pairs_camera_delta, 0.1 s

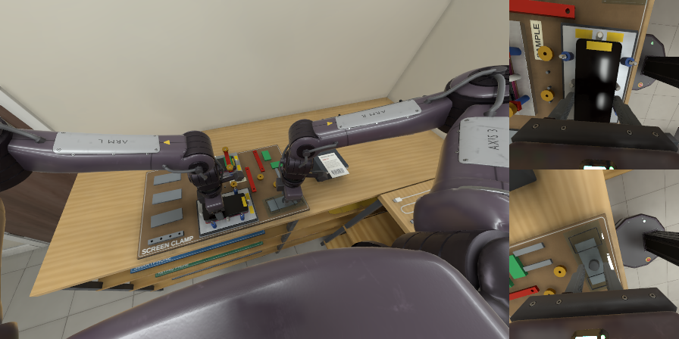R 114 102 621, 0 59 81, 7 81 -59, 34. L -127 129 596, 0 59 81, 28 77 -57, 73. Base. Camera 626, 0 -59 -81

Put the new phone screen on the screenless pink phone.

R: position x=+1 y=+0 z=+1 | L: position x=+0 y=+0 z=+0 rotation rx=+0.4 ry=+0.8 rz=-0.6 grip=-6 | base forward=+0 left=+0 turn_left=+0.0
